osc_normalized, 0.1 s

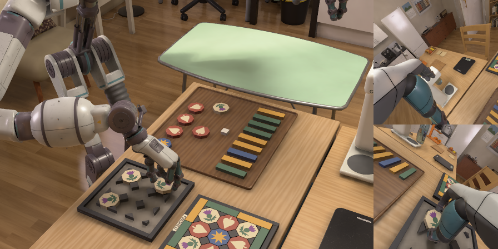R 642 -187 48, -1 0 -100, 93 36 -1, 34, tips 21 20 153, 21 94 155, 9 55 79. L 740 325 499, 0 0 -100, -100 0 0, 119, tips 22 14 152, 30 -130 154, 6 -130 154. Camera 1594 -889 1135, -62 52 -59, 65 76 -1

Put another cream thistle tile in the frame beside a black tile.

[-0.003, -0.001, -0.023, 0.000, 0.000, 0.000, 0.68, 0.000, 0.000, 0.000, 0.000, 0.000, 0.000, 0.000, 0.000, 0.000, 0.000, 0.000, 0.000, 0.000, 0.000, 0.000, -1.00, 0.000, 0.000, 0.000, 0.000, 0.000, 0.000, 0.000, 0.000, 0.000]
